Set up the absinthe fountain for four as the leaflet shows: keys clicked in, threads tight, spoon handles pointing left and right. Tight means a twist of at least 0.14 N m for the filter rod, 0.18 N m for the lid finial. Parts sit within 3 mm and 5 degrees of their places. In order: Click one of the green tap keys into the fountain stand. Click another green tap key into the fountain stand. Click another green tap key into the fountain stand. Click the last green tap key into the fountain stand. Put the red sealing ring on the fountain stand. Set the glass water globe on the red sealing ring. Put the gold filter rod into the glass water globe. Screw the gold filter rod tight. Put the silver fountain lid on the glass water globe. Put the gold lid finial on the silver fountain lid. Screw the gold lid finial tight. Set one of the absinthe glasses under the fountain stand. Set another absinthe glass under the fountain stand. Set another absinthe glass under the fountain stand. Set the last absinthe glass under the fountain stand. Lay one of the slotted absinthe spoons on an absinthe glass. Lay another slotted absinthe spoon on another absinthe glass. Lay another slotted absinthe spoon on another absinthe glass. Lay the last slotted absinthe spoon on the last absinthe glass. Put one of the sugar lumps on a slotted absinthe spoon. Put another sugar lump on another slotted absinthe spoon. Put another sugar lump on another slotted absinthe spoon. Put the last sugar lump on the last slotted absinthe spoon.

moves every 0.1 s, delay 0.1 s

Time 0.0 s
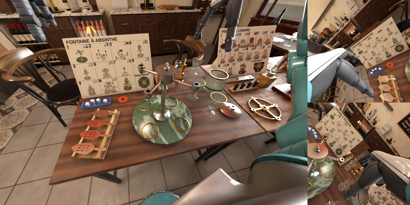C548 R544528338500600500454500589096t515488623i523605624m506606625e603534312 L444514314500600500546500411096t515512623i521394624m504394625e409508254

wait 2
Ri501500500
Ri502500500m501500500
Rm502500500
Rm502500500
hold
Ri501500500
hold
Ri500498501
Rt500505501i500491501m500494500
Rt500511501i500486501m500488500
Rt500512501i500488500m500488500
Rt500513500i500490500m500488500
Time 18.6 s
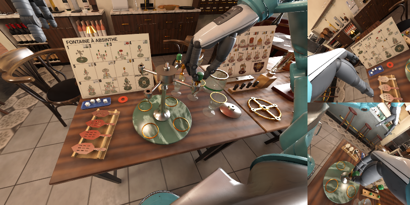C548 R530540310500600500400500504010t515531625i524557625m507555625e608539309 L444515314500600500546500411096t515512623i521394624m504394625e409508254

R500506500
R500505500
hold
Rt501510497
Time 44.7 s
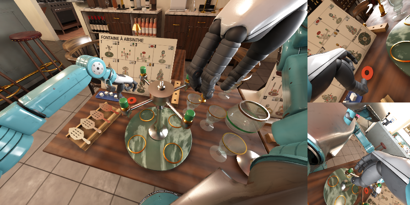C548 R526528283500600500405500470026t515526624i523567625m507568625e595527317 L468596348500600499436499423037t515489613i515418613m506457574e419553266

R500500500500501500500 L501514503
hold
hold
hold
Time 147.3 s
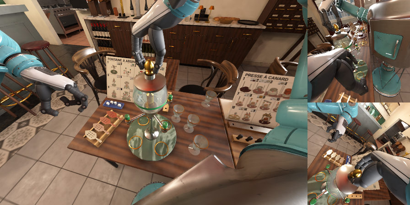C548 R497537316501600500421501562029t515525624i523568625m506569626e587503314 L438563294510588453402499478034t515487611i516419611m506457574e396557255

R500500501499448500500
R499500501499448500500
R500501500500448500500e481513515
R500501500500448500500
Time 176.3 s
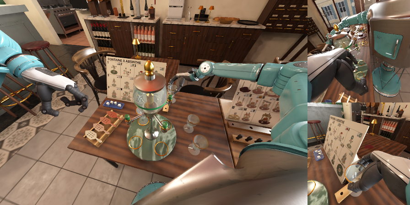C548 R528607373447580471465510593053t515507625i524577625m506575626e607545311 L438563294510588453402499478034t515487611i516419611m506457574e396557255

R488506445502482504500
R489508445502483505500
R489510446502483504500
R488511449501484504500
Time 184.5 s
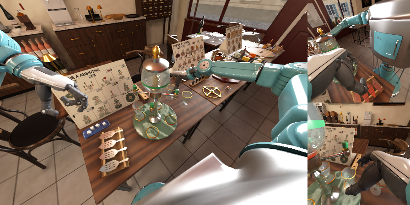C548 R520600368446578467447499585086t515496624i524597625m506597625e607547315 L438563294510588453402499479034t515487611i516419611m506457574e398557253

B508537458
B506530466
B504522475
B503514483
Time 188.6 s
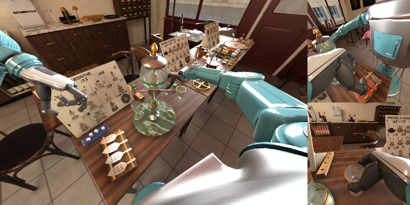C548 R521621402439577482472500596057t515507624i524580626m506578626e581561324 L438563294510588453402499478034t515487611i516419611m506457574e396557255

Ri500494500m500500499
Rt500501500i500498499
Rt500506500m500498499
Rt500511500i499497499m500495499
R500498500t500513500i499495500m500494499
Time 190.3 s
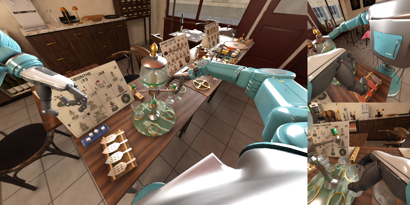C548 R528609373452571448434509574053t515508624i524577626m506575625e597554318 L438563294510588453402499478034t515487611i516419611m506457574e396557255

R516502445501496499500
R514502445
R509501444502499500500
R502501444503499500500
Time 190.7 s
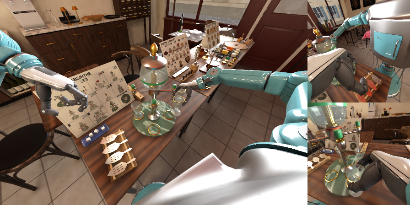C548 R536610349456572446430509570053t515508624i524577626m506575625e613548305 L438563294510588453402499478034t515487611i516419611m506457574e396557255

R487502450503500499500
R471503459504500500500
R456503473504500500500t502512499
R448503486503499501500
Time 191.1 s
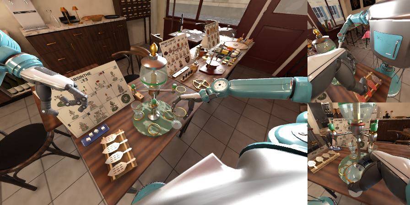C548 R531611329456575451429505571053t515508624i524577626m506575625e619543296 L438563294510588453402499478034t515487611i516419611m506457574e396557255

R444503495503499501500
R446504499503499501500e471520532
R457505499502499501500e474513527
R471506498501499501500e480510518
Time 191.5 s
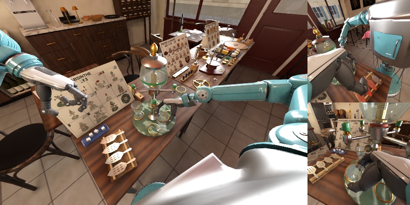C548 R508613324456577453428502570053t516508624i524577626m506575625e610551307 L438563294510588453402499479034t515487611i516419611m506457574e396557255

R486504498
hold
hold
hold
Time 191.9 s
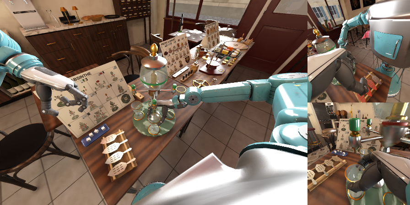C548 R500615324456577453427500569053t516508624i524577626m506575625e605554312 L438563294510588453402499479034t515487611i516419611m506457574e397557255

hold
hold
R500502500502500500500
R500504500504500500500
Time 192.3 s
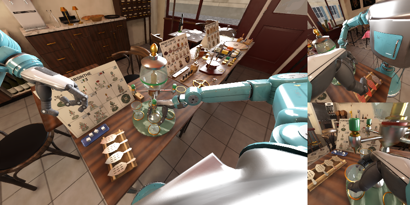C548 R500615324456577453428500569053t516508624i524577626m506575625e605554312 L438563294510588453402499479034t515487611i516419611m506457574e397557255

R500506500503500500500
R500507500
R500505500501500500500
hold
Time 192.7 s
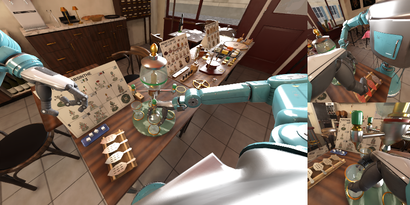C548 R500617324456578456428498569053t516508624i524577626m506575625e605555312 L438563294510588453402499478034t515487611i516419611m506457574e396557255

Rt499511500
hold
Rt499508500i500496500m500495499
R500501500499501499500t500503500i500499500m500498500
Rt500499500i500501500m500501500
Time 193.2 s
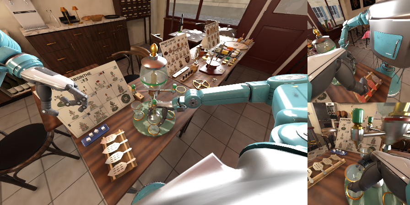C548 R500617324456579457428497569054t516508624i524577626m506575625e605555312 L438563294510588453402499478034t515487611i516419611m506457574e396557255

Rt500499500i500501500m500501500
R500501500t500498500i500502500m500502500
Rt500498500i500503500m500502500
Rt500495500i500507500m500507500
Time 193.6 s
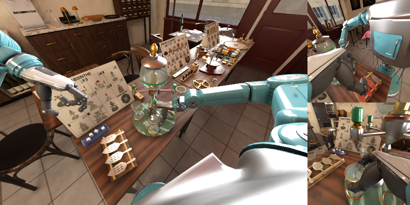C548 R500618324456579457428498570058t516506624i524579626m506577626e605555312 L438563294510588453402499478034t515487611i516419611m506457574e396557255

Rt499491500i500513500m500515500
R501498501t499494500
R505491505t499499500
R511483510t499500500i500504499m500505499
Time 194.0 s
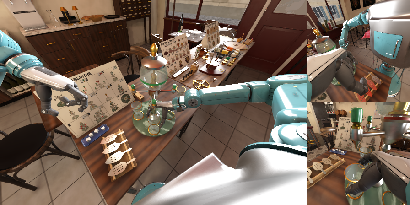C548 R500618324456579457428498570077t516498624i524591626m506590626e605555312 L438563294510588453402499478034t515487611i516419611m506457574e396557255

R518481515499499500500t500498500i500505499m500505499
R523485519496498501500m500504500
R528502529492498502500m499505500
R533518540489500502500m498508499
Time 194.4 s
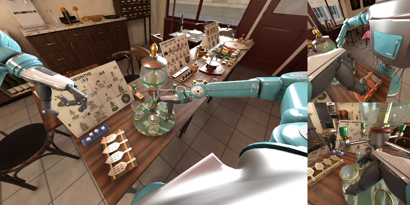C548 R508611329458577452425501567081t515497624i524597625m510589626e609551310 L438563294510588454402499478034t515487611i516419611m506457574e397557256

R532516549491503502500m497512498
R529504549495506501500m499504499
R528494547499508499500m499500500
R527489546501510498500m500498500
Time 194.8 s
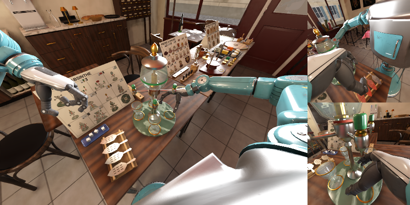C548 R520616346454571447428506570087t515496624i524597625m506599625e608554309 L438563294510588453402499478034t515487611i516419611m506457574e397557255

R527486547503512498500
R527485546504514498500
R529485543504516498500
R530487542504517498500
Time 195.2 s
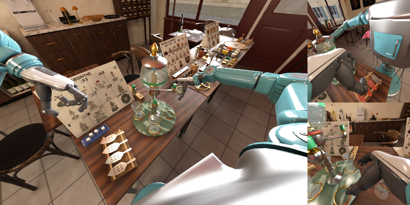C548 R532609369446574460444504583086t515496624i524597625m506597625e607553310 L438563294510588453402499478034t515487611i516419611m506457574e396557255

R531492540504518498500
R529499535503517499500
R522510523502513499500
R512517512501509500500
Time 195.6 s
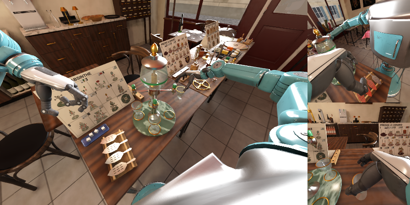C548 R545607385440576477466501594086t515496624i524597625m506597625e608552309 L438563294510588453402499478034t515487611i516419611m506457574e396557255

R505513505
hold
R500500499501500499500
R500500499
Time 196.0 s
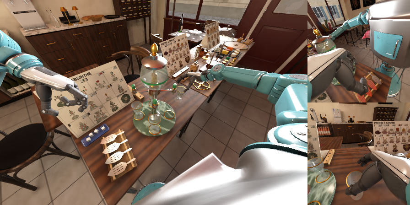C548 R547611387438577481471501596086t515496624i524597625m506597625e607554309 L438563294510588453402499478034t515487611i516419611m506457574e396557255

hold
R500502500
R500510500
R500518500500500501500t500503500i500495500m500496500
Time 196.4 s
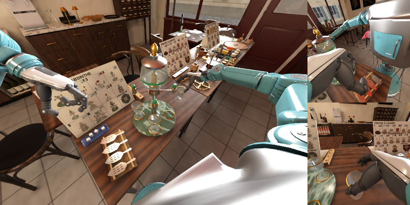C548 R547612387439577482471500596086t515496624i524597625m506597625e608554309 L438563294510588453402499478034t515487611i516419611m506457574e396557255

R500522499t500506500i500493500m500494500
R501520499i500493500
R500512500t500505500i500493500m500494500
Rt500505500i500493500m500495500
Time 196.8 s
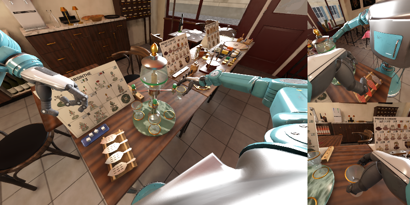C548 R547620387438576481471500596074t516502624i524590625m506592625e606558310 L438563294510588453402499478034t515487611i516419611m506457574e396557255

Rt500505500i500493500m500495500
R501500500t500505500i500494500m500495500
Rt500505500i500494500m500495500
Rt500505500i500495500m500495500
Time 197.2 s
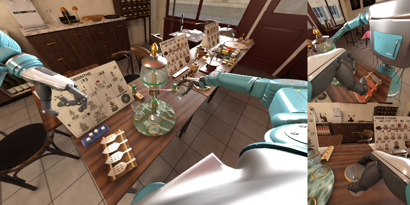C548 R547621387438576481471500596061t516508624i524581625m506585625e605559310 L438563294510588453402499478034t515487611i516419611m506457574e396557255

Rt499500500i499500500m500495500
Rm500495500
Rm500496500
Rm500496500
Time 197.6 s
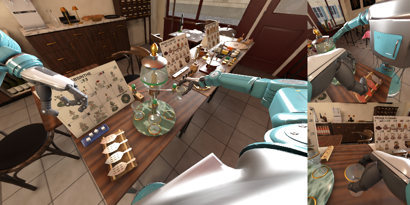C548 R547621387438576481471500596058t515508624i524581625m506580625e605559310 L438563294510588453402499478034t515487611i516419611m506457574e396557255

Rm500496500
Rt500505500i500498500m500499500
Rt501509500i500496500m500498500
Rt501513499i500495500m500497499
Rm500496499
Ri500494500m500494499
R500498500i500493500m500493499
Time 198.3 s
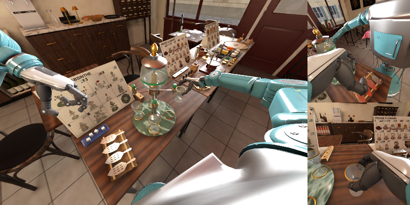C548 R547621387438577481471500596054t515510624i524580625m506578625e605559310 L438563294510588453402499478034t515487611i516419611m506457574e396557255

R500490500
R498481498500499500500
R488479489499494500500
R478481479499488501500e503490501
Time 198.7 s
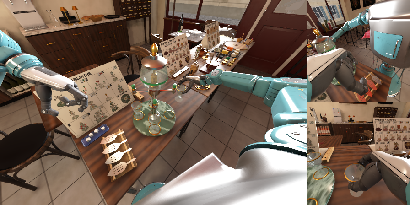C548 R547617387438577481471500596054t515510624i524579626m506577625e606557310 L438563294510588453402499478034t515487611i516419611m506457574e396557255

R469488472499484501500e500494502
R466493468499482501500e497498504
R468499463498482501500
R474502458499483501500
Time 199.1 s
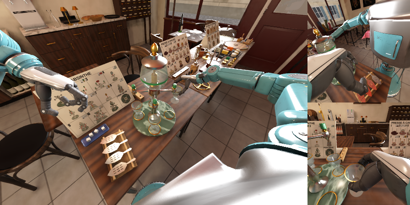C548 R535611375443576467451501587054t515510624i524579626m506577625e607554310 L438563294510588453402499479034t515487611i516419611m506457574e397557255

R481503455500483500500
R487503455502485500500
R489505465502489500500
R491507477501494500500
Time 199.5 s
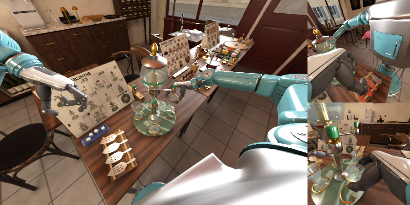C548 R527612356453576455432500573054t515510624i524579626m506577625e609553308 L438563294510588453402499479034t515487611i516419611m506457574e396557255

R494505489500497500500
hold
R500499499
hold
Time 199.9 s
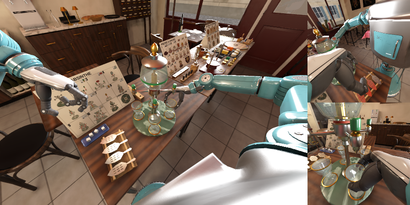C548 R524615350456577453427500569054t515510624i524579626m506577625e609553307 L438563294510588453402499479034t515487611i516419611m506457574e397557255

hold
R501504502
R503507502500500501500
R502507501
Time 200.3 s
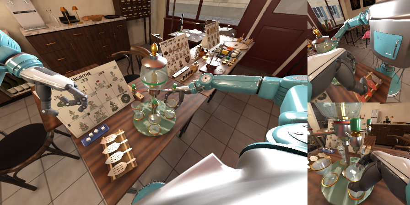C548 R525615350456577453427500569054t515510624i524579626m506577625e609554307 L438563294510588453402499479034t515487611i516419611m506457574e396557255

R501505501
hold
R500501500
hold
